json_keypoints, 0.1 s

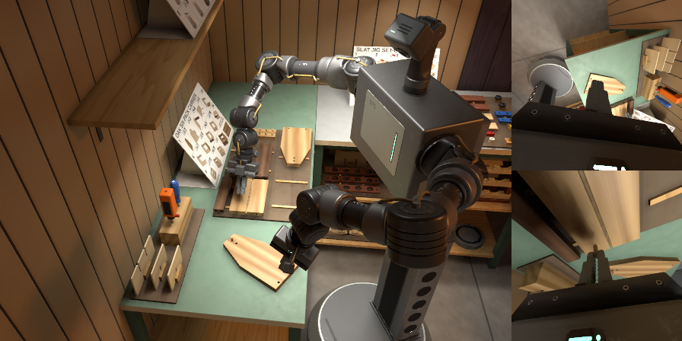R 488 -319 94, 21 31 -93, -83 56 0, 6. L 500 224 309, 20 -23 -95, 63 -72 31, 0. Base. Camera 745 920 1264, -19 -74 -65, -96 27 -3
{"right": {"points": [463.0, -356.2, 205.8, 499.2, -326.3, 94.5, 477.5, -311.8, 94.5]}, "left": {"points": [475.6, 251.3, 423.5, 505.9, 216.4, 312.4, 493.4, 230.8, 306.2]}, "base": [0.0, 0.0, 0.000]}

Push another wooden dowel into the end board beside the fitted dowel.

{"right": {"points": [492.7, -303.4, 200.2, 520.2, -266.6, 89.0, 501.9, -258.5, 88.9]}, "left": {"points": [475.7, 251.5, 423.6, 506.0, 216.5, 312.4, 493.4, 230.9, 306.3]}}
